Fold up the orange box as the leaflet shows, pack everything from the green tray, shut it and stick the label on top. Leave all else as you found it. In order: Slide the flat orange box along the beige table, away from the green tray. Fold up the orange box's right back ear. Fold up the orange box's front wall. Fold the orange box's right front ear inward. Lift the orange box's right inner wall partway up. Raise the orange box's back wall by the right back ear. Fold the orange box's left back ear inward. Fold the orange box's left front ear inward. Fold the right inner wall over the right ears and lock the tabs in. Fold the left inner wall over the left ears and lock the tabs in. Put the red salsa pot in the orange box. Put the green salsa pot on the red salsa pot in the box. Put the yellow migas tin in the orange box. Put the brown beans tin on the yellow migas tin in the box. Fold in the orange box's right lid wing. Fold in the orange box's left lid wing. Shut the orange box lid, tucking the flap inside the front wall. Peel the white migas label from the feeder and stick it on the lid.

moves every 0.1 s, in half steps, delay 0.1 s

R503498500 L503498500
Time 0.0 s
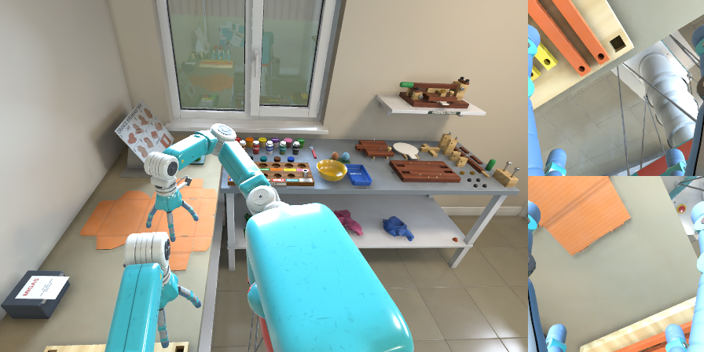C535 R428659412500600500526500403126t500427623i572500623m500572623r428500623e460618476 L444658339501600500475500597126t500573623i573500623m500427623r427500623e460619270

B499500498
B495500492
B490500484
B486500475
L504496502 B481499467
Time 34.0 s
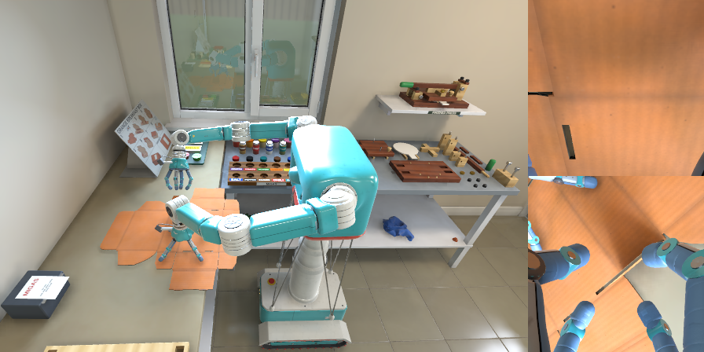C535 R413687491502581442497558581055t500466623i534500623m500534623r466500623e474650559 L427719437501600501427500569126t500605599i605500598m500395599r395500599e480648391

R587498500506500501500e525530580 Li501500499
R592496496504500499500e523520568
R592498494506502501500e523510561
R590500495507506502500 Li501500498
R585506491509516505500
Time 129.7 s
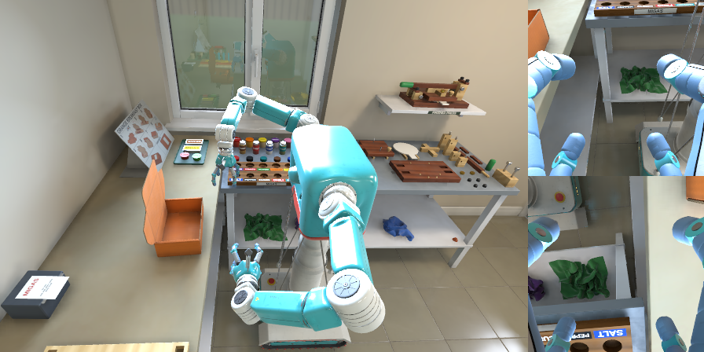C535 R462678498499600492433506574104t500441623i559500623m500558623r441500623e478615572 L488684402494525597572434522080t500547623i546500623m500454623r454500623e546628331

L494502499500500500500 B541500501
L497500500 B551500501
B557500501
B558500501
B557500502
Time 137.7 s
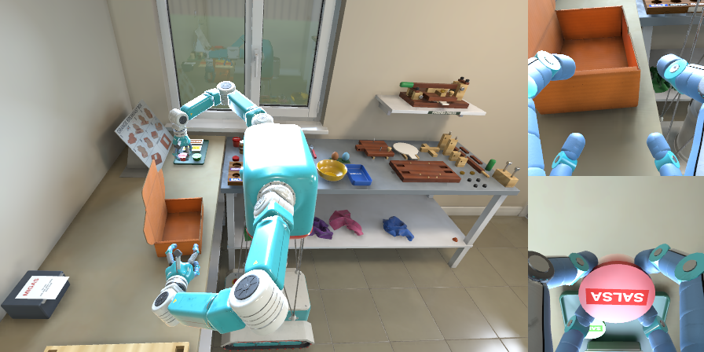C535 R403688550500600500424500565042t500473622i527500623m500528623r473500622e449618602 L438685400493525597572434522080t500547623i546500623m500454623r454500623e497628329

R530490390500498500500
R530490390
R532490388
R530492390499498498500
R530490390
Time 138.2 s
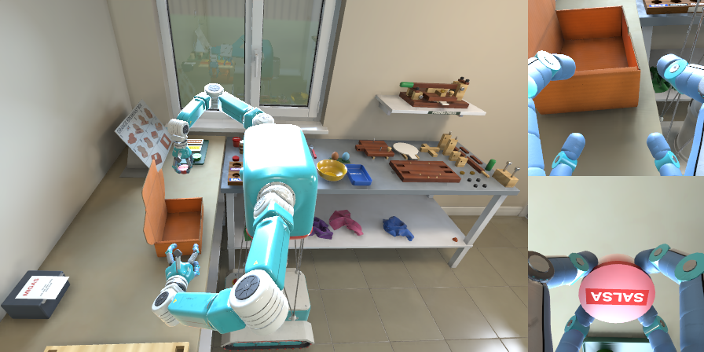C535 R411686520500600501423500564042t500473622i527500623m500528623r473500622e434618584 L438685400493525597572434522080t500547623i546500623m500454623r454500623e497628329

R530490390498498501500e456494409
R526492388498498501500i493501497r506501498e462494403
R523494387i493501497r506501498e468496398
R520496387500498500500t500503499i494501498r506501498
R516496388i494501498r506501498
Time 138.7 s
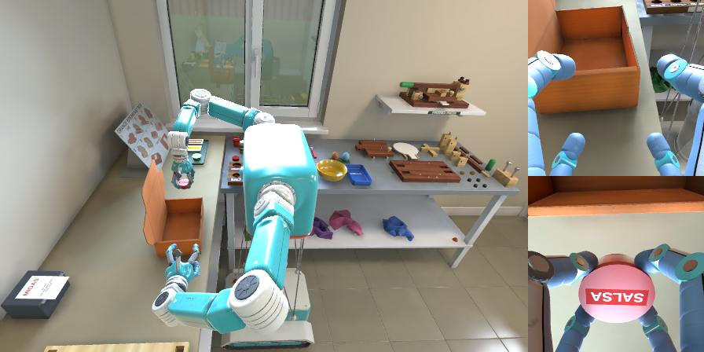C535 R418684489500600500422500562042t500473622i527500622m500528623r472500622e424617557 L438685400493525597572434522080t500547623i546500623m500454623r454500623e497628329

R513496388i494501498r506501498
R513496388497498500500i494501498r506501498
R515496386i494501498r506501498
R513496388498498501500i494501498m500492497r506501498
R513496388i494501498r506501498
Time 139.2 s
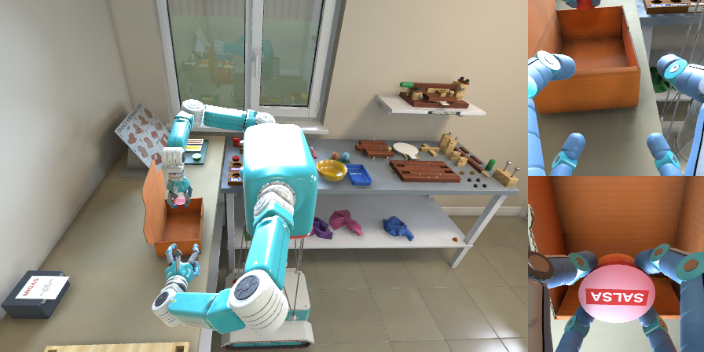C535 R421684458500600500421500561042t500473622i527500622m500528623r473500622e425620527 L438685400493525597572434522080t500547623i546500623m500454623r454500623e497628329

R514498395500498500500i494501498r506501498
R509498434i494501498r506501498
Ri494501498r506501498
Ri494501498r506501498
Ri494502498r506502498
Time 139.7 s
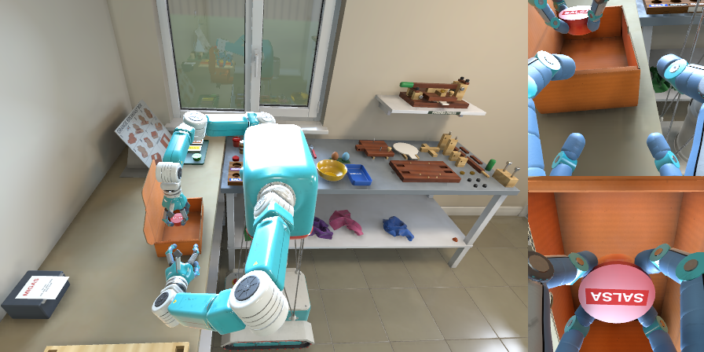C535 R423684440500600500420500560042t500473622i527500622m500528622r473500622e430622512 L438685400493525597572434522080t500547623i546500623m500454623r454500623e497628329

Ri494502498r506502498
Ri494502498r506502498
R501510502i494502498r506502498
R500534500500498500500i494502498r506502498
R500558500500496500500i494502498r506502498
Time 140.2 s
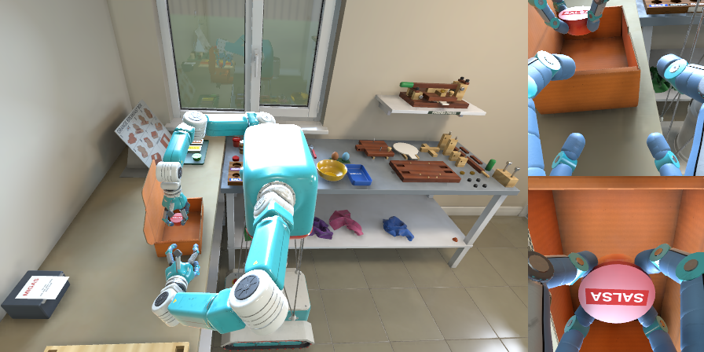C535 R423686440500600500420500560042t500473622i527500622m500528622r473500622e429624512 L438685400493525597572434522080t500547623i546500623m500454623r454500623e497628329

R501570502i494502498r506502498
R501572502i494502498r506502498
R500564500i494502498r506502498
R500552500i494502499r506502499
R501538502i494502499r506502499
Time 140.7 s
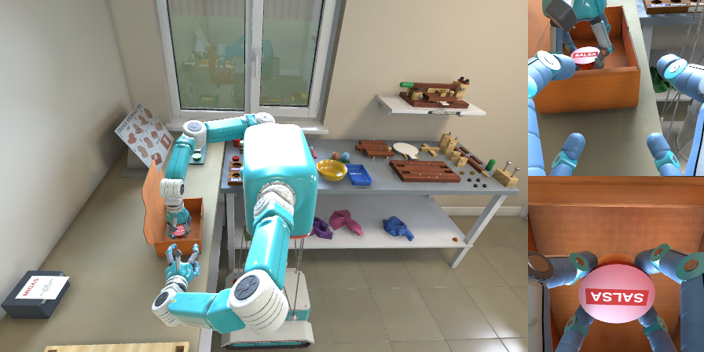C535 R423705440500600500419500559042t500473622i527500622m500528622r473500622e429634511 L438685400493525597572434522080t500547623i546500623m500454623r454500623e497628329

R503520500i494502498r506502498
R502506499i494502498r506502498
Ri494502498r506502498
R501498502i494502498r506502498
Ri494502498r506502498
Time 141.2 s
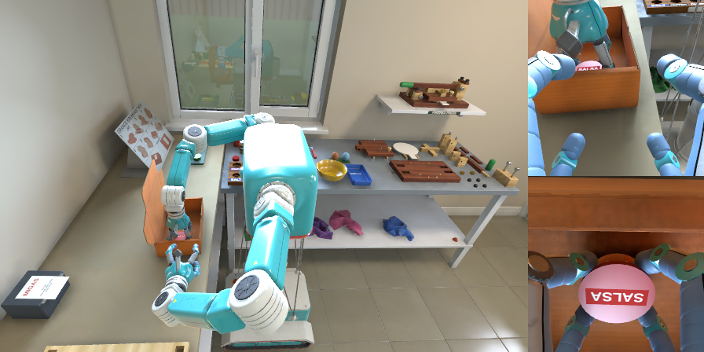C535 R423709440500600500419500559042t500473622i527500622m500528622r473500622e429636510 L438685400493525597572434522080t500547623i546500623m500454623r454500623e497628329

Ri494502498r506502498
Ri494502498r506502498
Rt500503499i495501499m500494498r505501499
Rt500501500i498500500m500498500r502500500
Rt500499500i501500500m500501500r499500500
Rt500498500i502500500m500502500r498500500
Rt500496500i503500500m500503500r497500500
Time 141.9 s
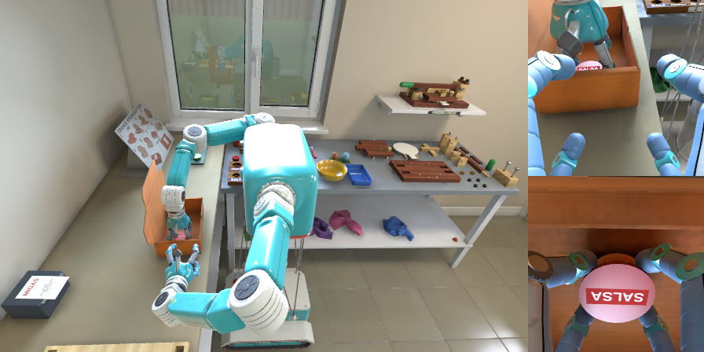C535 R423709440500600500419500559045t500472623i529500623m500530623r471500623e429636510 L438685400493525597572434522080t500547623i546500623m500454623r454500623e497628329

Rt500495500i504500500m500504500r496500500
Rt500494500i506500500m500506500r494500500
Rm500504500
Rt500497500i504500500
hold
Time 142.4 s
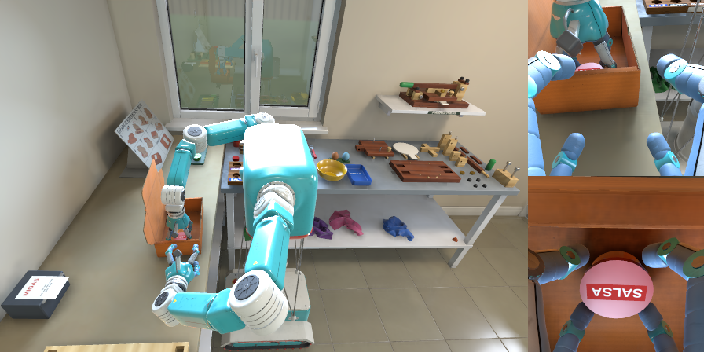C535 R423709440500600500419500559058t500464623i536500623m500535623r465500623e429636510 L438685400493525597572434522080t500547623i546500623m500454623r454500623e497628329

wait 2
R500456500t500493500i507500500m500507500r493500500
R500416500
R502402503
R501410512
R499430534
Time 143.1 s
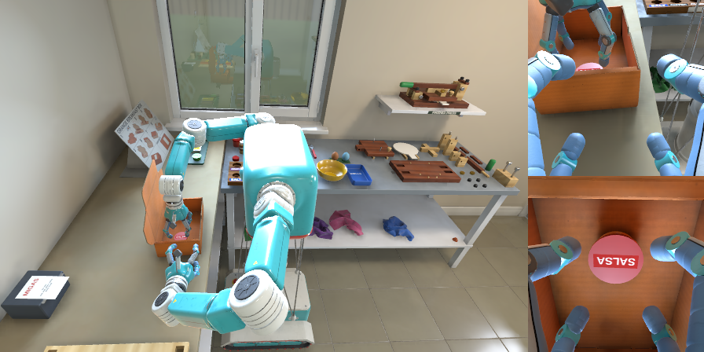C535 R423693441500600500419500559070t500458623i542500623m500542623r458500623e428625513 L438685400493525597572434522080t500547623i546500623m500454623r454500623e497628329

R494452561
R491476589500502500500r499500501
R490492607e478482604
R491500617500502500500e484486609
R490502620500502500500e492492613
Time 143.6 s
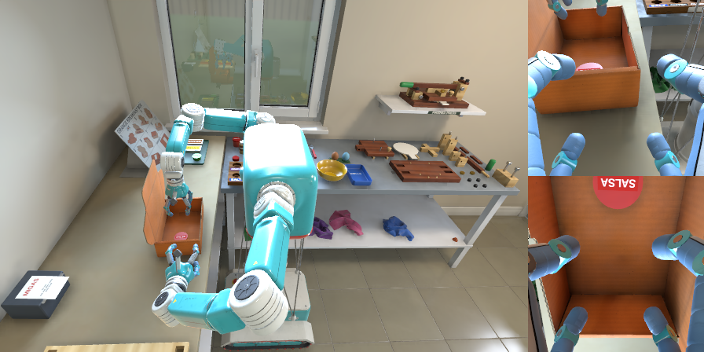C535 R420685463500600500420500560071t500457623i542500623m500542623r457500623e423619538 L438685400493525597572434522080t500547623i546500623m500454623r454500623e497628329

R489502618502504499500e501496611
R489502618e511494611
R489500618501502502500
R489502618501502502500
R490502620500502500500
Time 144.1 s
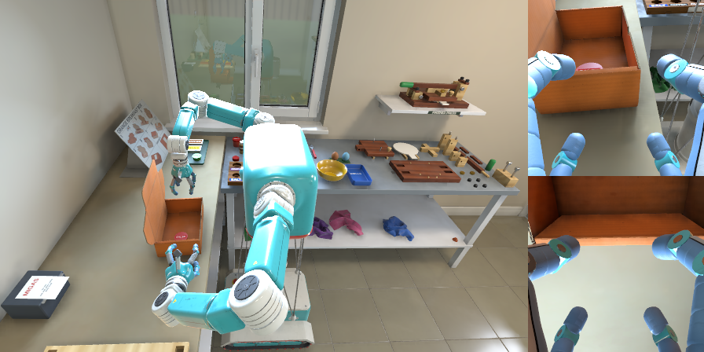C535 R417686492500600500421500562071t500457623i542500623m500542623r457500623e426618563 L438685400493525597572434522080t500547623i546500623m500454623r454500623e497628329

R489502618502502499500
R489500618502504499500
R489500618e562494591
R490500620500502500500
R491500617501502502500
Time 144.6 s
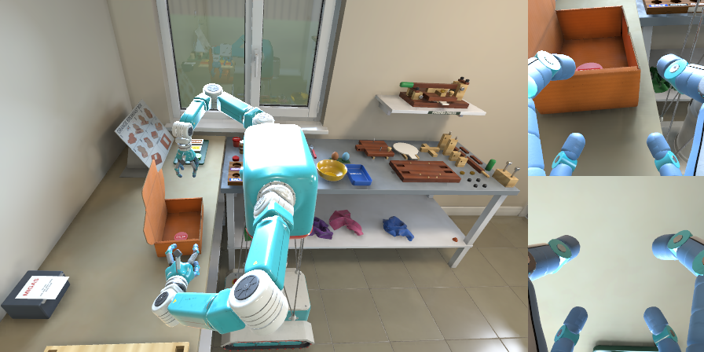C535 R414687525500600500423501564071t500457623i542500623m500542623r457500623e439618591 L438685400493525597572434522080t500547623i546500623m500454623r454500623e497628329

R489500618
R489500618502502499500
R490500620502504499500
R490502620
R489502618500502500500e560492531
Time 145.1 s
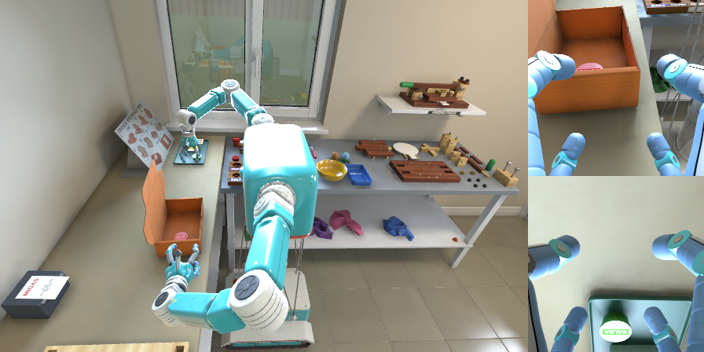C535 R411688561500600500425500566071t500457623i542500623m500542623r457500623e463618612 L438685400493525597572434522080t500547623i546500623m500454623r454500623e497628329

R490500610500502500500
R494498566
R500498523
hold
hold
